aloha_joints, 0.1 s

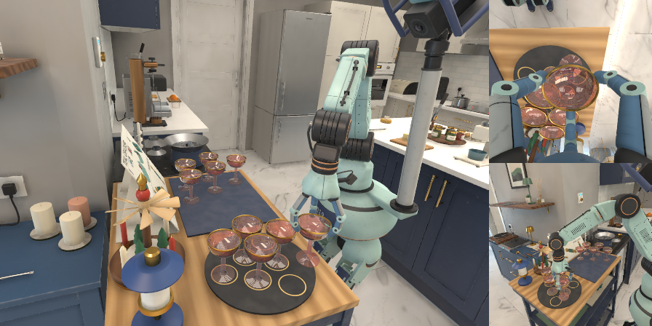R joints -40 20 94 -6 61 -16, 379 319 176, 0 -1 -100, 52 86 -1, 78, tips 0 -47 147, 40 24 146, -41 24 147. Torso joints 280. Base. Camera 792 816 585, -36 -85 -38, -93 37 6
[-0.706, 0.347, 1.645, -0.104, 1.056, -0.275, 0.55, 0.000, -0.047, 0.147, 0.040, 0.024, 0.146, -0.041, 0.024, 0.147, 0.280, 0.000, 0.000, 0.000]

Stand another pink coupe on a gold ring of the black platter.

[-0.702, 0.459, 1.513, -0.098, 1.067, -0.275, 0.45, 0.000, -0.037, 0.145, 0.025, 0.017, 0.144, -0.026, 0.017, 0.144, 0.280, 0.000, 0.000, 0.000]
